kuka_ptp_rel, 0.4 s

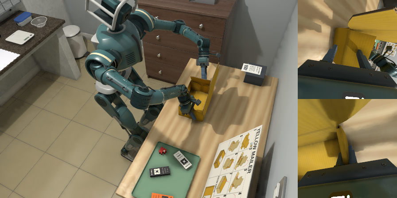R joints 95 24 -123 99 60 -55 89, 524 -100 24, 44 0 -90, 2 -100 0, 9. L joints 47 50 -49 104 84 -61 46, 500 139 111, 27 -63 -73, 2 -75 66, 61. Torso joints 377. Base. Camera 727 -926 1153, -34 57 -75, 90 43 -8

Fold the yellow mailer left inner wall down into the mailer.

R: GRIP(0.3)
L: PTP_REL {A1 7.89, A2 -8.59, A3 -8.77, A4 -0.30, A5 -16.07, A6 -11.00, A7 11.62}
L: GRIP(61.6)
